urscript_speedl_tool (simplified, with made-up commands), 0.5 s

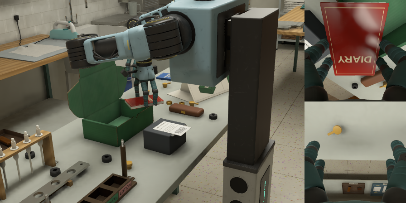R -89 528 1774, -1 100 0, -47 0 -88, 112, tips 19 -66 131, 19 66 131, -19 66 131, -19 -66 131. L -44 523 1392, 1 100 0, -35 0 94, 79, tips 19 46 131, 19 -49 131, -19 -49 131, -19 47 131. Base. Camera 662, -1 36 93, 100 4 0

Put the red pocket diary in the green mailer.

right: speedl(in_tool([0.000, -0.001, 0.000, 0.00, 0.00, 0.00]), a=5)
right: rq_move(0)
right: set_thumb([0.000, 0.000, 0.000])
right: set_index([0.000, 0.000, 0.000])
right: set_middle([0.000, 0.000, 0.000])
right: set_ring([0.000, 0.000, 0.000])
left: speedl(in_tool([0.127, 0.097, 0.031, 0.00, 0.00, -1.02]), a=5)
left: rq_move(109)
left: set_thumb([0.000, 0.000, 0.000])
left: set_index([0.000, 0.000, 0.000])
left: set_middle([0.000, 0.000, 0.000])
left: set_ring([0.000, 0.000, 0.000])
set_base([0.000, 0.000, 0.000])
